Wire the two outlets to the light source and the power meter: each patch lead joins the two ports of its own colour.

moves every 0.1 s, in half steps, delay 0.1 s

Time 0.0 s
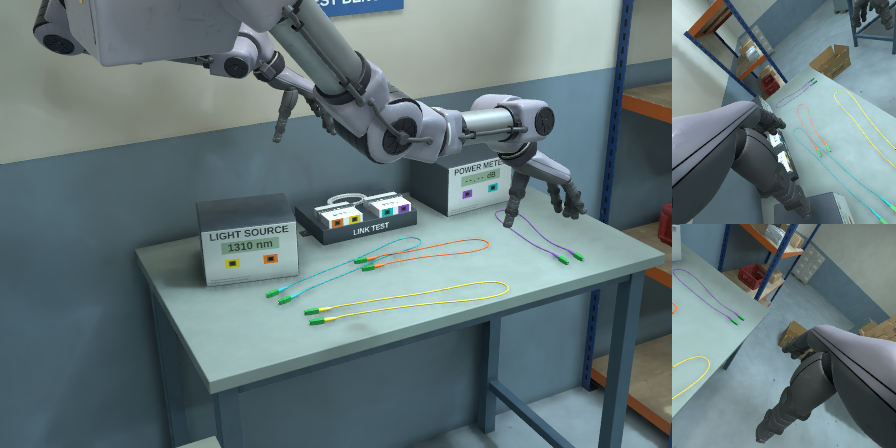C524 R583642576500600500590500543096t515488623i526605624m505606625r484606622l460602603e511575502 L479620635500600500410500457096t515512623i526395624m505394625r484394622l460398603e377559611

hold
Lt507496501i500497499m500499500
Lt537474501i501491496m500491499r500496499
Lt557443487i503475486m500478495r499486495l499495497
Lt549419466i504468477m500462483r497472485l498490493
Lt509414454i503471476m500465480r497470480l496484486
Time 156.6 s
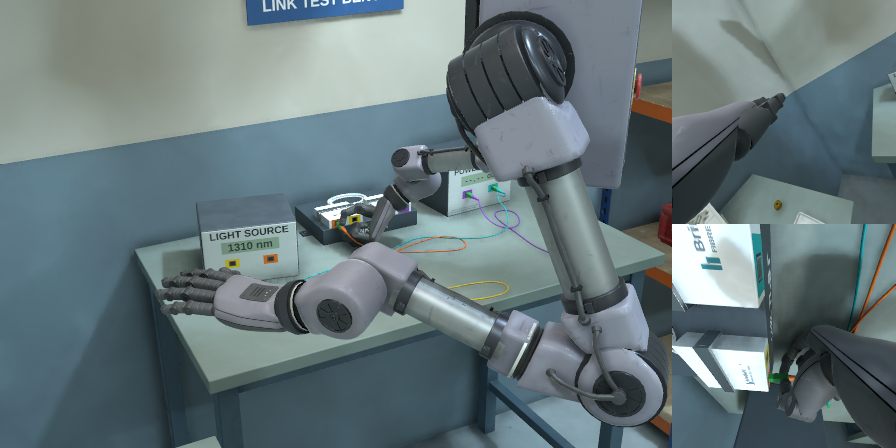C524 R494687669401507509505597476000t514537608i522556609m505545562r488543556l472540551e593621617 L459642482457585531578552467029t556396574i530357597m505347602r480355597l456378585e575632438

hold
R496496506t504512494i499488494m500500501
R493492510t505520488i498481487m500499501r500500501l500500501
R491490513t506525483i498477482
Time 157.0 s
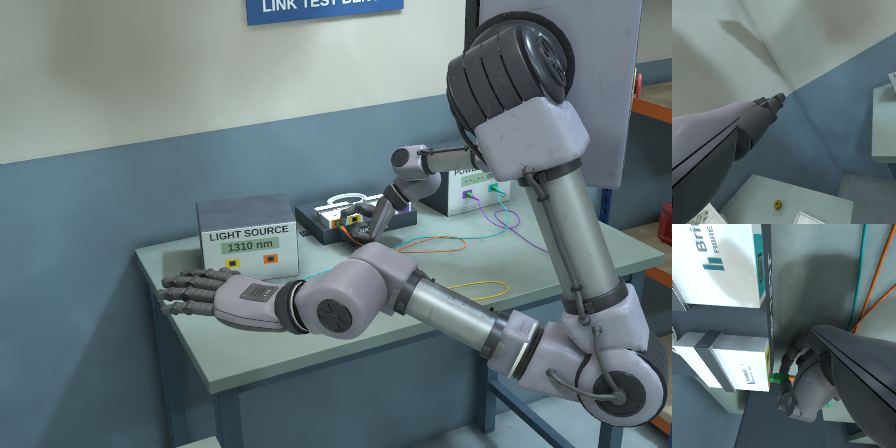C524 R494687669401508509505597476000t513537608i522555609m505545563r488543556l472540551e593621617 L459642482457585531578552467029t556396574i530357597m505347602r480355597l456378585e575632438

R489490515t507526483i498476481
R487488519r500500499l500500499
R485488523m500501499
R483488523i498475480
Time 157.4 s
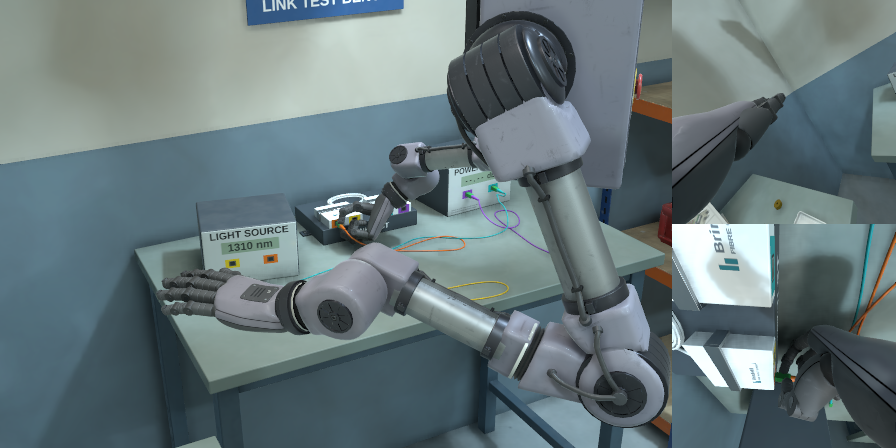C524 R493686671401508509506597475000t512539608i522556610m505544563r488543556l472540551e591621618 L459642482457585531578552467029t556396574i530357597m505347602r480355597l456378585e575632438

R483488523
R483488523
hold
hold
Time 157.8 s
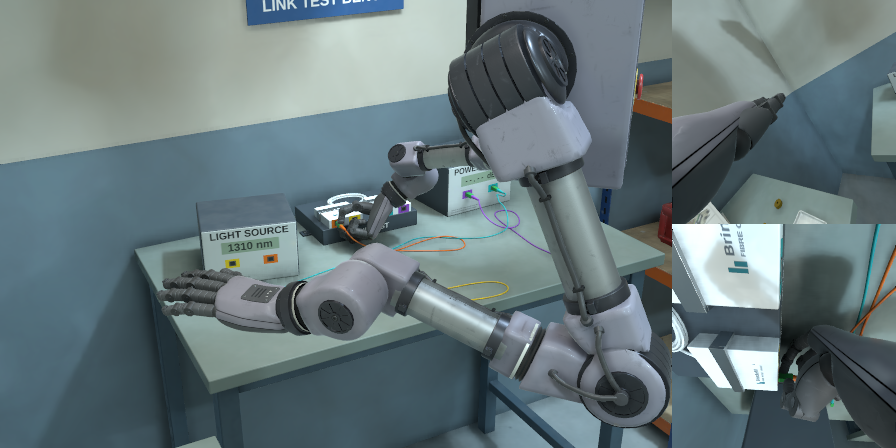C524 R493686671401508509506597475000t510540607i522556610m505545563r488543556l472540551e589621618 L460642481457585531579552467029t556396574i530357597m505347602r480355597l456378585e575632438

R483488521
R483488523
hold
R480486525
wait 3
R491492513502500500500
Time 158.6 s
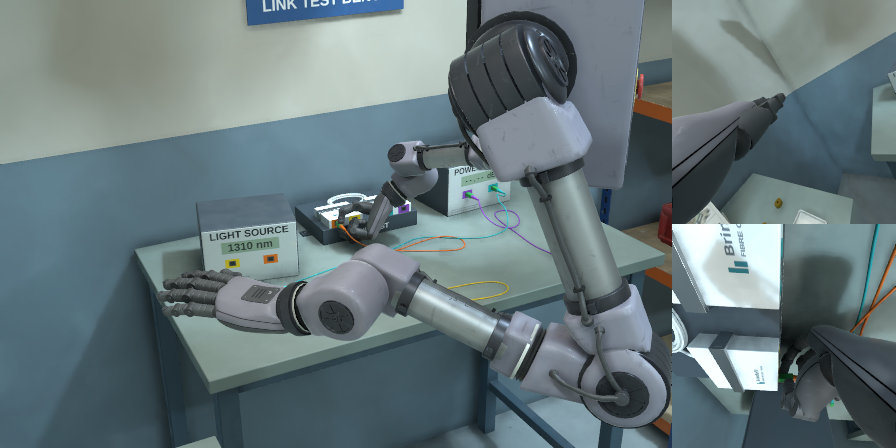C524 R493686671401508509506596474000t509540607i522556610m505545563r488543556l472540551e589620619 L460643481457585531579552467029t556396574i530357597m505347602r480355597l456378585e575632438

R498498502500500500500
R500500498
R500500496
R500500496t510525483i498474478
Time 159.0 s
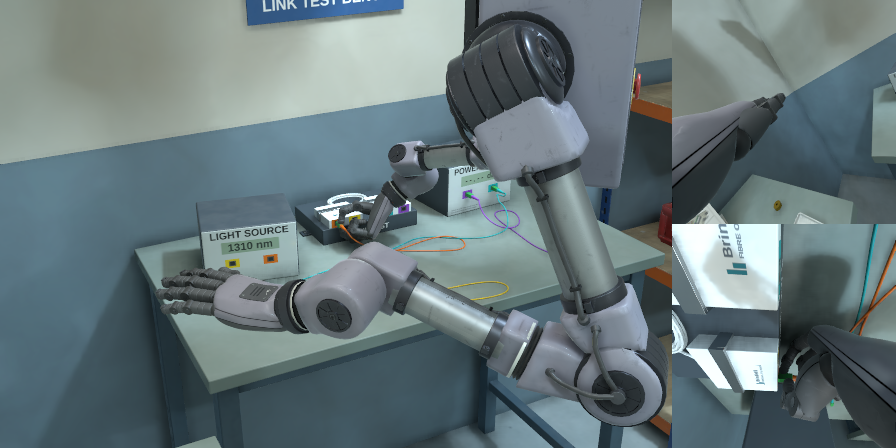C524 R493686671401509510506596474000t510540607i522556611m505545563r488543556l472540551e590621618 L459642482457585531578552467029t556396574i530357597m505347602r480355597l456378585e575632438

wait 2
R500498500t509522485i498476481m500499501r500500501l500500501
R500498502t507511493i499487490m500499505r500499504l500499504
R498496504t505497500i500500497m500498508r500497507l501497506
R500496502t504491501i501506499m500500506r500499506l500499505
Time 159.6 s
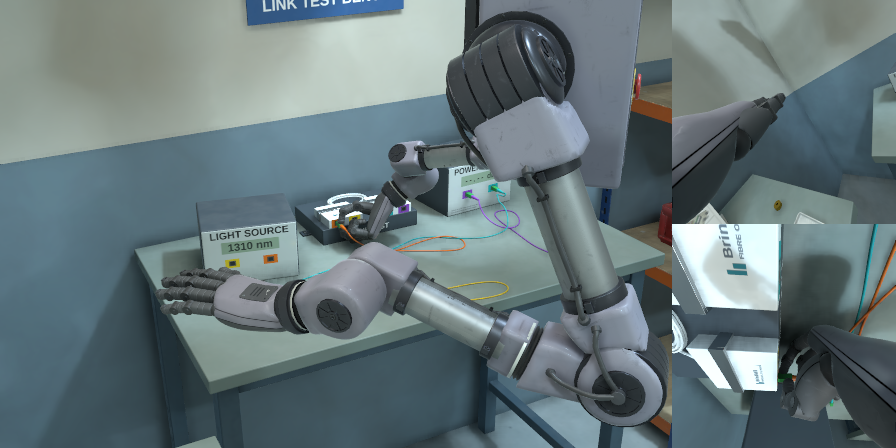C524 R493686671401509509506596474000t510540607i522556610m505544566r488542558l472539553e590621618 L459642482457585531578552467029t556396574i530357597m505347602r480355597l456378585e575632438

R508494502t505490501i501506499m500500506r500499506l500499505
R518494497500500498500i500505500m500500505r500500505
R533494486504498494500t501498500i500502500
R544490477509496491500t500499500r500500501
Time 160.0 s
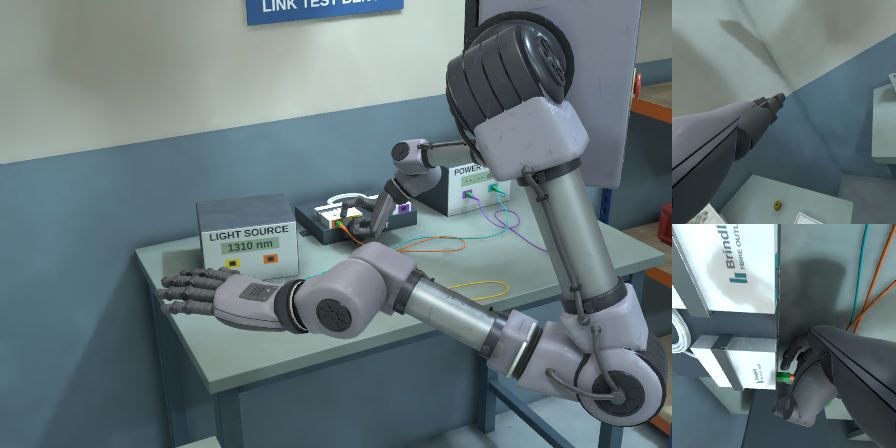C524 R496685671401510509507596475008t516530608i522563609m505544574r489540566l473538559e593620619 L459642482457585531578552467029t556396574i530357597m505347602r480355597l456378585e575632438

R544482469517490483500
R534478464524486475500
R516482461528486472500
R503490458530486470500
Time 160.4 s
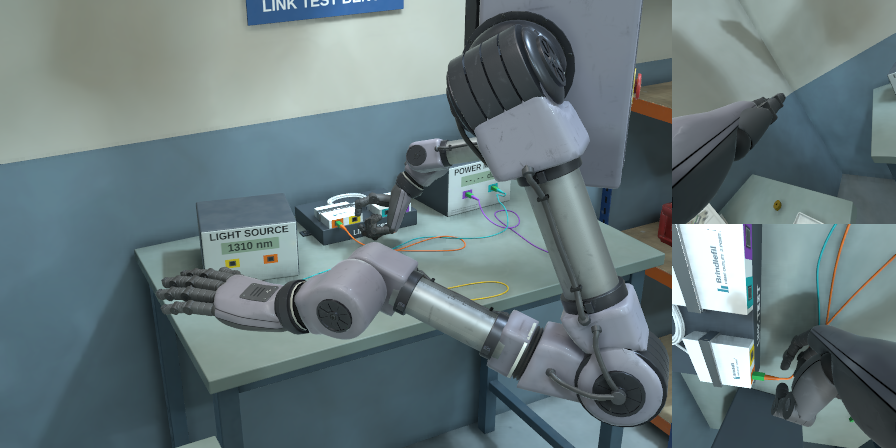C524 R504682664403524504523597490009t516529608i522563609m505544575r489540566l473538559e606616618 L459642482457585531578552467029t556396574i530357597m505347602r480355597l456378585e575632438

R495498456534484466500
R493504455534484464500
R489506455536482462500
R487508455539482460500
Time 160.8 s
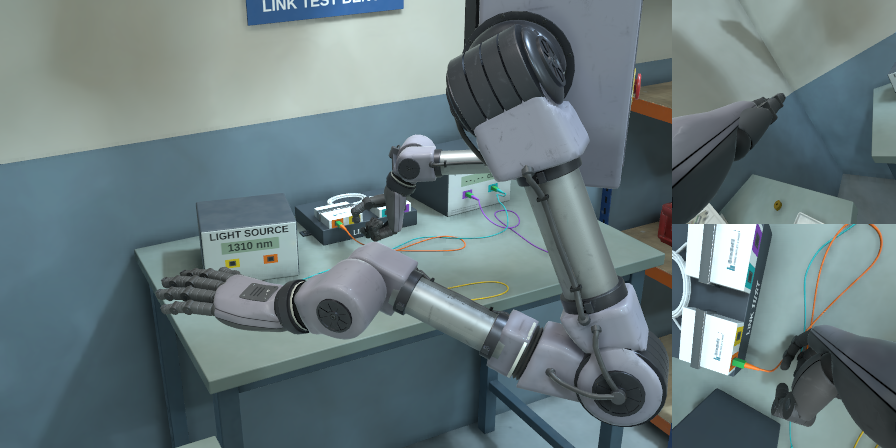C524 R504682654412548501547586518009t516529608i522563609m505544575r489540566l473538559e605623609 L459642482457585531578552467029t556396574i530357597m505347602r480355597l456378585e575632438

R485510455539482460500
R485510453538482462500
R485512453536482462500
R485514453537482460500
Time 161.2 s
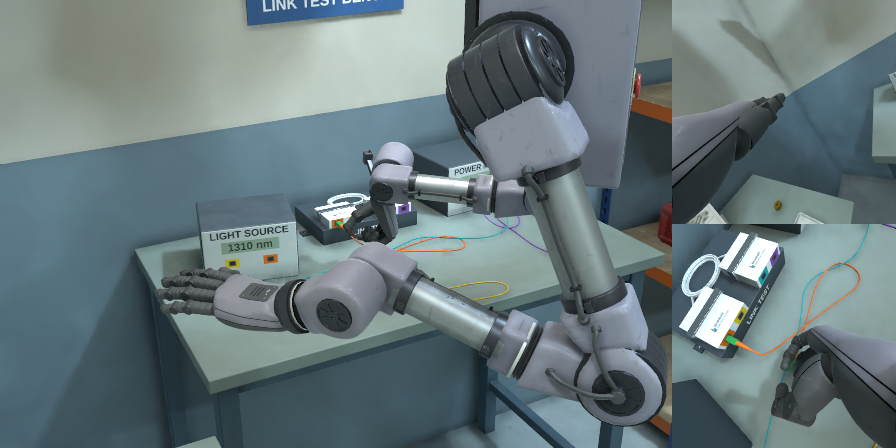C524 R502684645428569507564561547009t516529608i522563609m505544575r489540566l473538559e592636590 L459642482457585531578552467029t556396574i530357597m505347602r480355597l456378585e575632439

R483512453534482462500
R481514451532482464500
R481514451530486470500
R485512455526488474500
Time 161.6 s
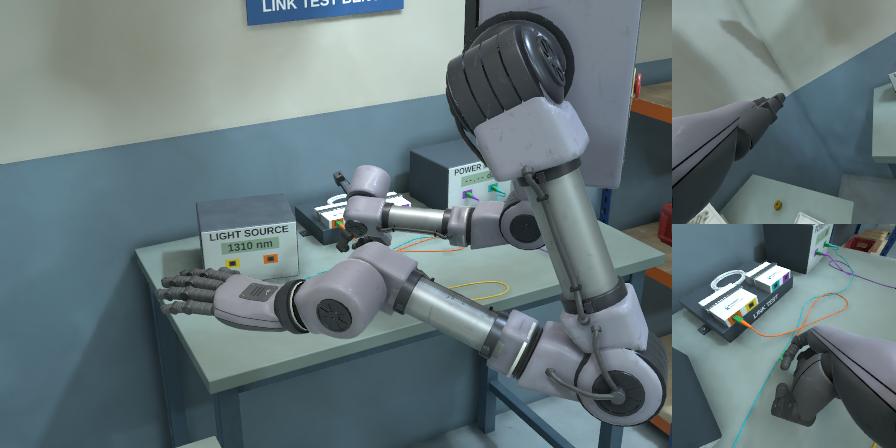C524 R500688635448583519569528567009t516529608i522563609m505544575r489540566l473538559e578641569 L459642482457585531578552467029t556396574i530357597m505347602r480355597l456378585e575632439

R488510463519490479500
R490508473513494487500
R495504486506496494500
hold
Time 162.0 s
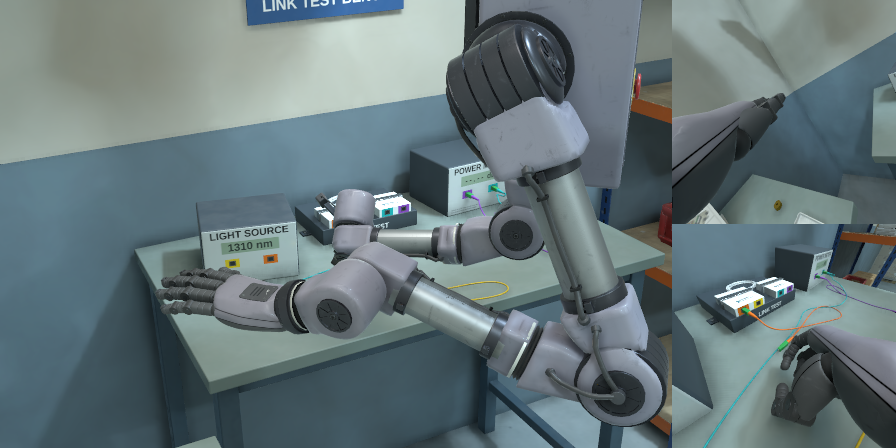C524 R497690628458587527567510574009t516529608i522563609m505544575r489540566l473538559e572640558 L459642482457585531578552467029t556396574i530357597m505347602r480355597l456378585e575632438

hold
R500500500
hold
B496498506
B490493516
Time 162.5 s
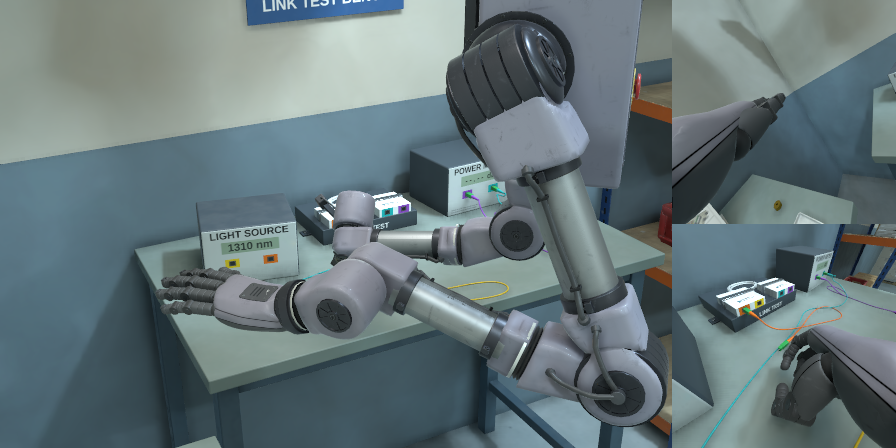C524 R497689628458587527567509574009t516529608i522563609m505544575r489540566l473538559e572640558 L459642482457585531578552467029t556396574i530357597m505347602r480355597l456378585e575632438

B483488528
B477483540
B472479550
B467475558
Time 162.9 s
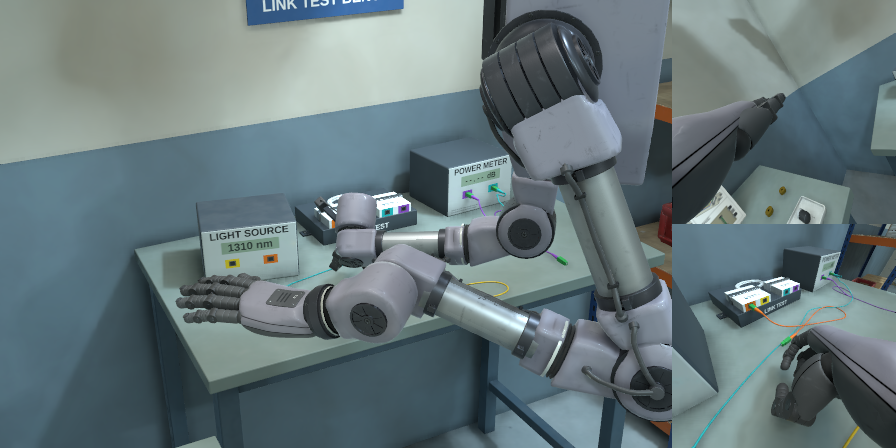C524 R496689624456587523561509579009t516529608i522563609m505544575r489540566l473538559e576640560 L469642476455585528581552473029t556396574i530357597m505347602r480355597l456378585e588632441

B463472564
B460469571
B458467575
B457465578
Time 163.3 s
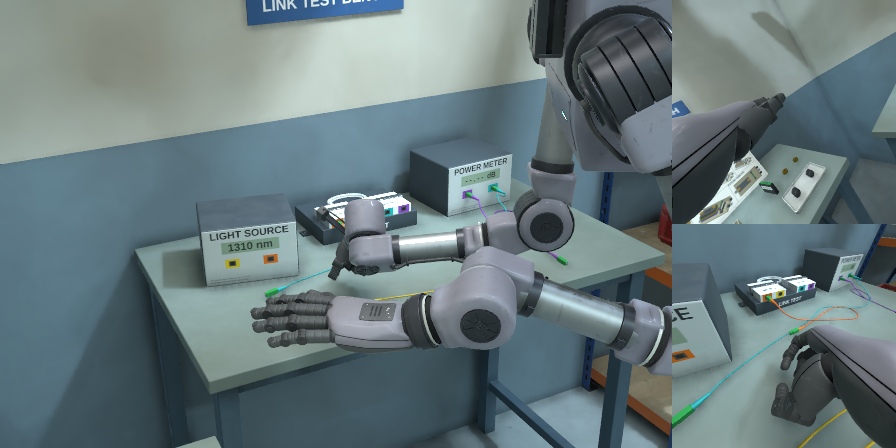C524 R494690614453587515544509589009t516529608i522563609m505544575r489540566l473538559e584640567 L496642463450585519584552489029t556396574i530357597m505347602r480355597l456378585e619632452

B456465579
B458467575
B459468573
R500500500500500500500 B462470568
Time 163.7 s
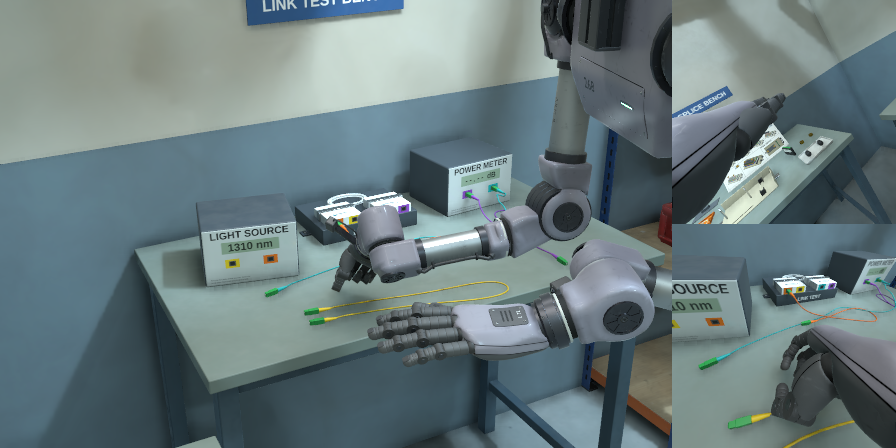C524 R493690602450587503522509597009t516529608i522563609m505544575r489540566l473538559e593640577 L531642456447584507585552509029t556396574i530357597m505347602r480355597l456378585e654631474

R500500502 B466474560
B470477553
B476482542
B481486533
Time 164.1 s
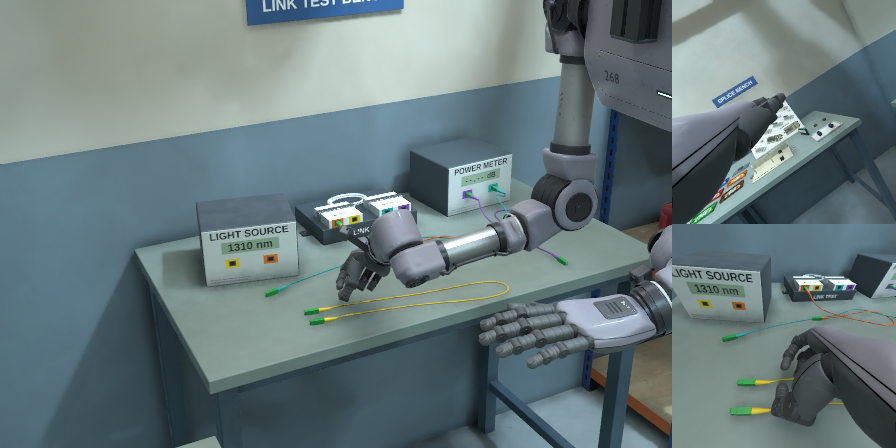C524 R495690593451587494504509600009t516529608i522563609m505544575r489540566l473538559e597640586 L560642456447585497581552525029t556396574i530357597m505347602r480355597l456378585e677631497

B487491522
B494497510
hold
hold
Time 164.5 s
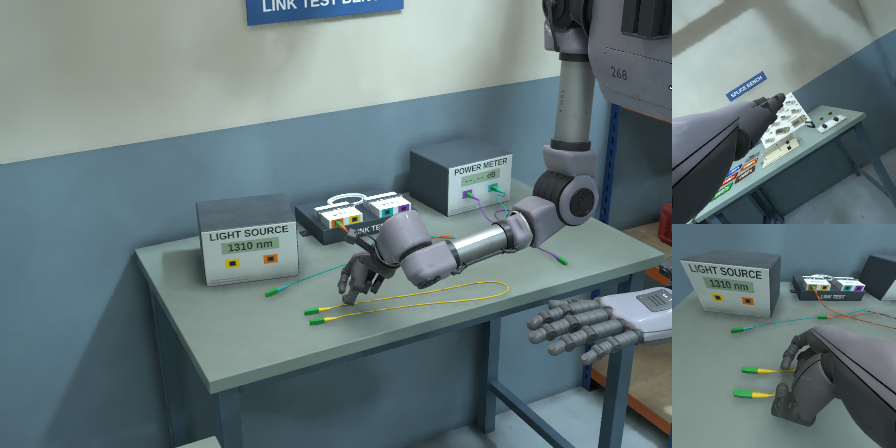C524 R497690589451587490496509600009t516529608i522563609m505544575r489540566l473538559e599640590 L571642458447585493579552531029t556396574i530357597m505347602r480355597l456378585e684632507

hold
hold
hold
hold
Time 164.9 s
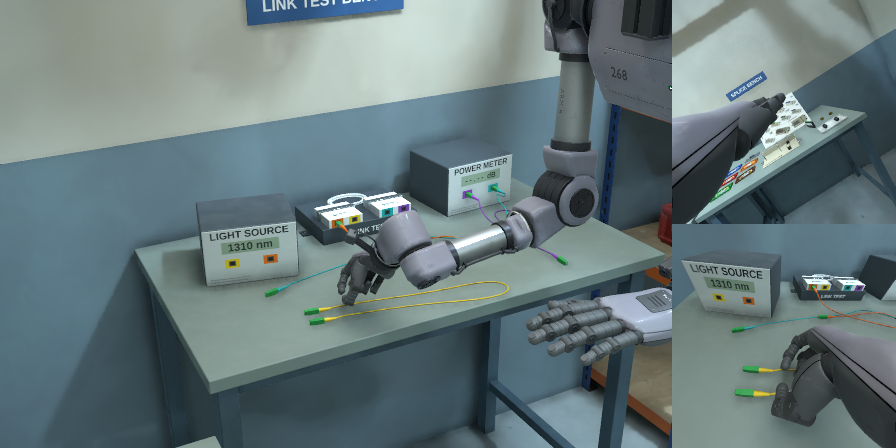C524 R496690589451587490497509600009t516529608i522563609m505544575r489540566l473538559e599640590 L570642457447585493579552531029t556396574i530357597m505347602r480355597l456378585e684632506

R485508491
R467518480
R454524471
R454528471
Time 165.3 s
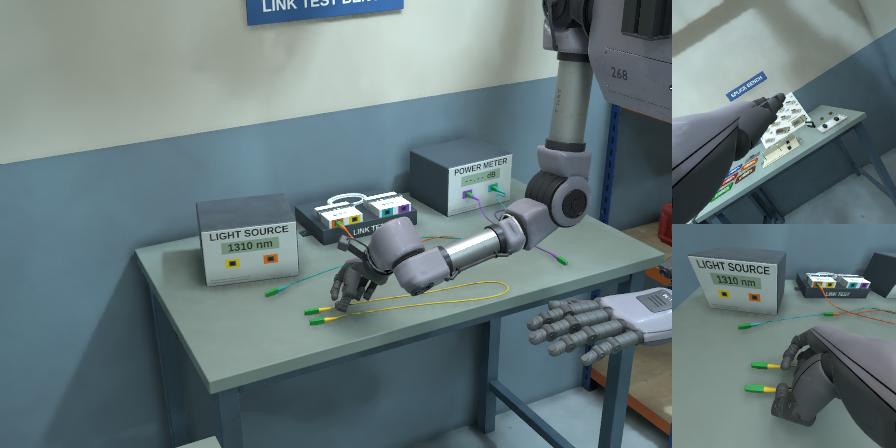C524 R492692586451587490497509600009t516529608i522563609m505544575r489540566l473538559e595640588 L570642457447585492579552531029t556396574i530357597m505347602r480355597l456378585e684632506

R469530480
R487528491498498500500
R496522498
R500514500
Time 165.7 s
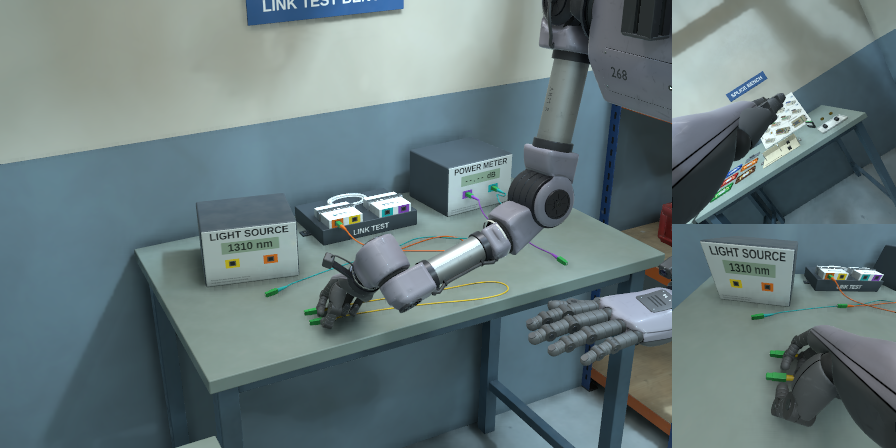C524 R486698582451587490496510599009t516529608i522563609m505544575r489540566l473538559e587638585 L570642457447585492579552531029t556396574i530357597m505347602r480355597l456378585e684632506

R500506500
hold
hold
R500502502t500501500
R498502504t500504499i500497499m500500499r500500499
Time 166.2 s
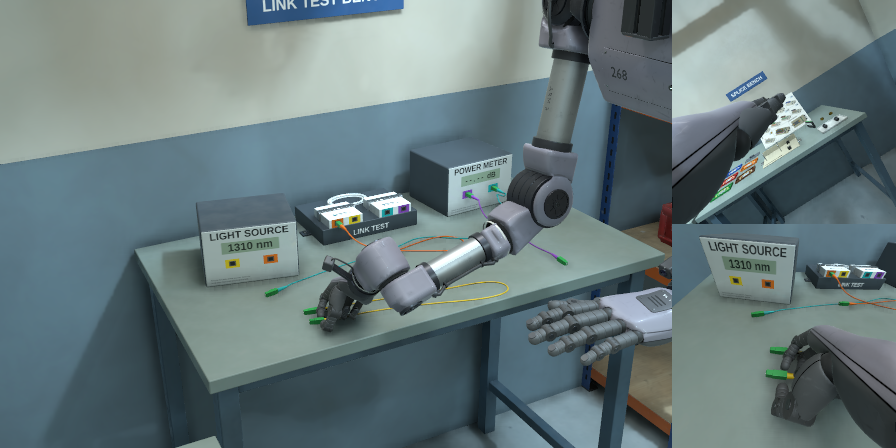C524 R486699582451587489496510599008t516530608i522563609m505544575r489540566l473538559e586638585 L570642457447585492579552531029t556396574i530357597m505347602r480355597l456378585e684632506

R498500504t500508498i499494498m500500497r500500497l500500498
Rt500510497i499492496
Rt501506498i500494498m500500497r500500497l500500497
R500500500m500500497r500500497
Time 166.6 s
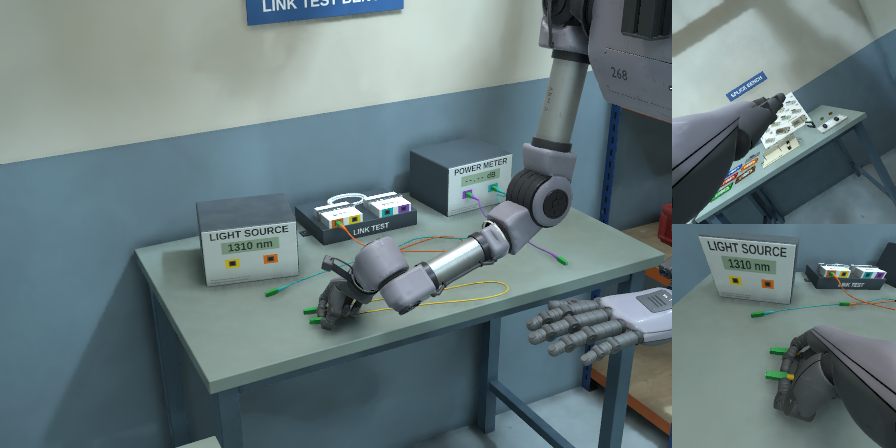C524 R486700583451587489496510599000t516537606i522557607m505544572r489540564l473538557e586638586 L570642457447585492579552531029t556396574i530357597m505347602r480355597l456378585e684632506

Rt500500501i500499501m500500497r500500497l500500498
Rt500501500i500499500m500500497r500500497l500500498
Rt500502500i500498500m500500497r500501497l500500498
Rm500500497l500501498
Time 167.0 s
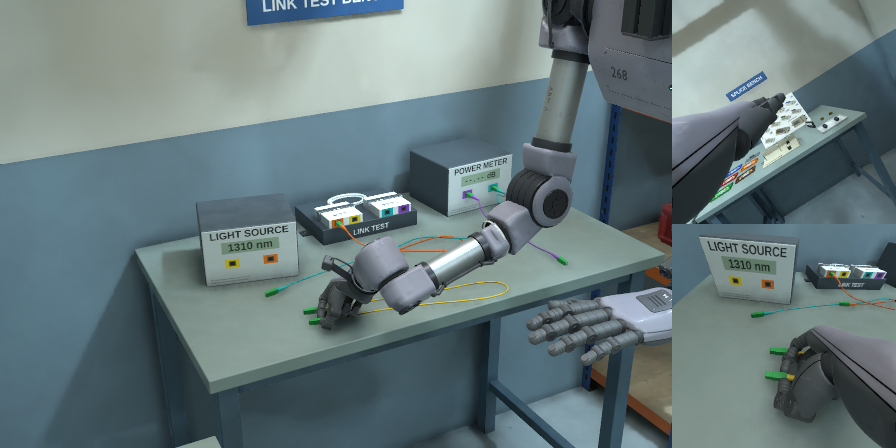C524 R486700583451587489496510599000t516537607i522557608m505544568r489540560l473538555e586638586 L570642457447585492579552531029t556396574i530357597m505347602r480355597l456378585e684632506

Rt500503500m500500497r500501498l500501498
R500498500i500497499r500501498
Rt500503499m500501498l500501499
Rr500501499l500501499
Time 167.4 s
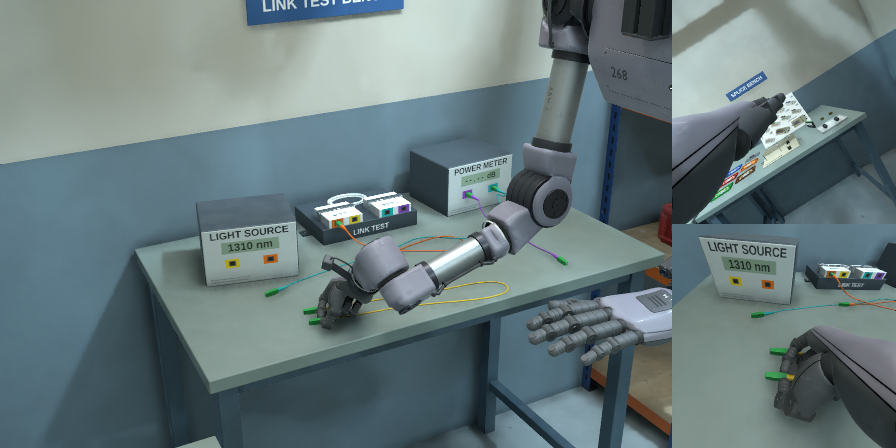C524 R486699583451587489496510599000t516537608i522557609m505544565r488542557l473539553e586638586 L570642457447585492579552531029t556396574i530357597m505347602r480355597l456378585e684632506

hold
hold
R500492500
R500482500
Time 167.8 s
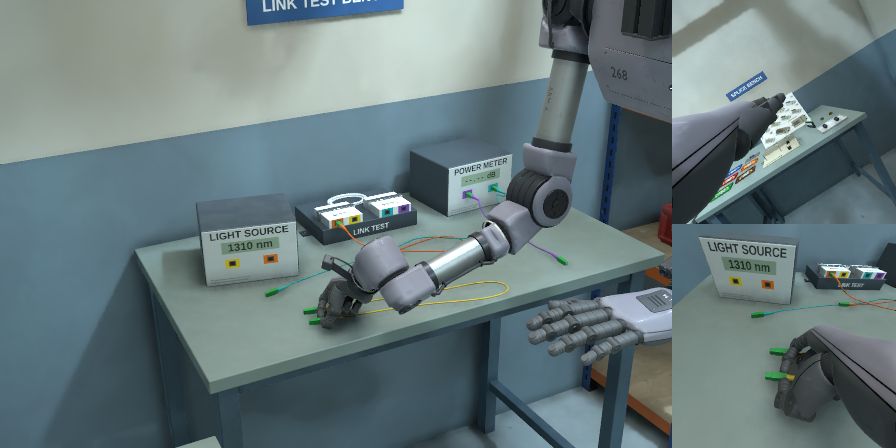C524 R486699583451587489496510599000t515537607i522557609m505545564r488543556l472540552e586638586 L570642457447585492579552531029t556396574i530357597m505347602r480355597l456378585e684632506

R500468500
R500458500
R500454500
R500458500
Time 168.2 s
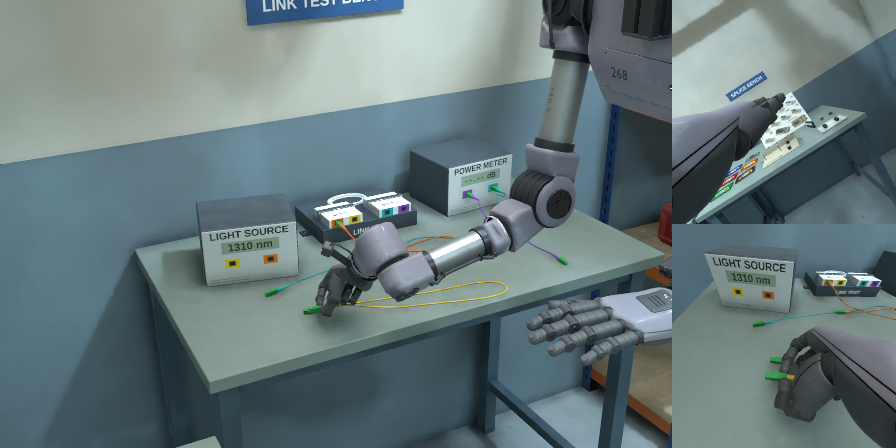C524 R486691583451587489496510599000t515537607i522557609m505545564r488543556l472540552e587638586 L570642457447585493579552531029t556396574i530357597m505347602r480355597l456378585e684632506

R500474500
hold
hold
R507494518514490501500
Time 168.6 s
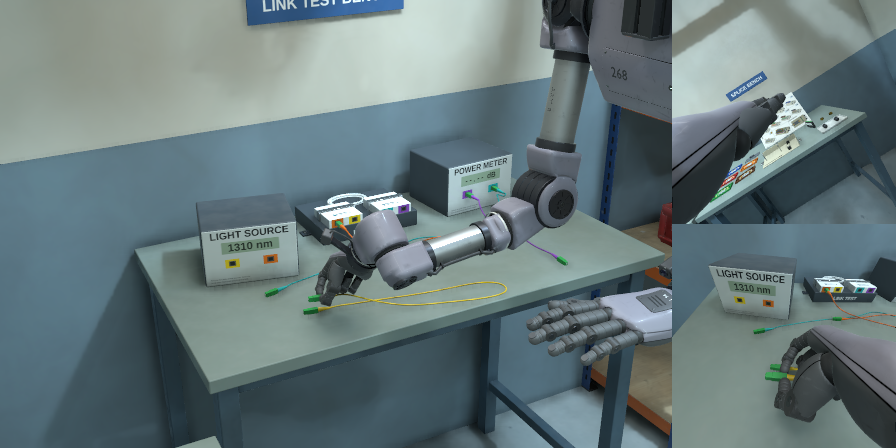C524 R486687583451587489496510599000t515537607i522557609m505545564r488543556l472540552e588639586 L570642457447585492579552531029t556396574i530357597m505347602r480355597l456378585e684632506

R514486539528480500500
R521484553538472496500
R521484555546466495500t501504498i500496498
R519484553553464493500t501505498i500495498l500501499
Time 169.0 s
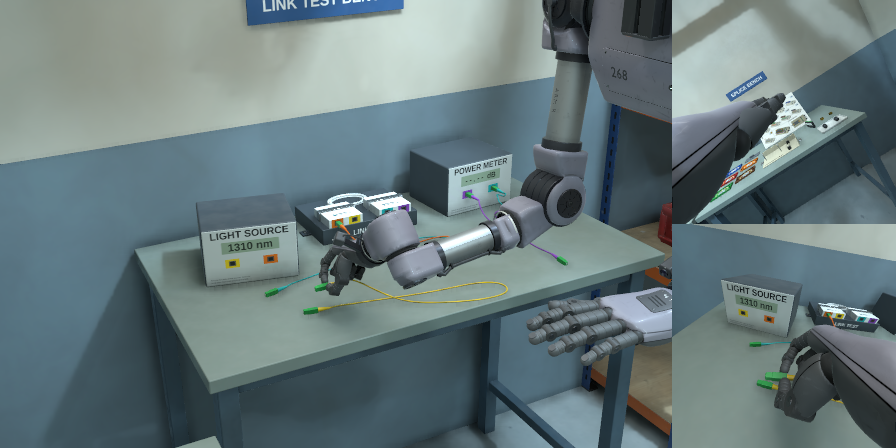C524 R489684592454589501479488597000t515537607i522557609m505545564r488543556l472540552e593640590 L570642457447585493579552531029t556396574i530357597m505347602r480355597l456378585e684632506

R517486549555464491500t501506497i499494497m500500499
R515488545553464489500t501507497i499493496
R515490541555464487500t501508497i499492496
R514490539555464485500t501509496
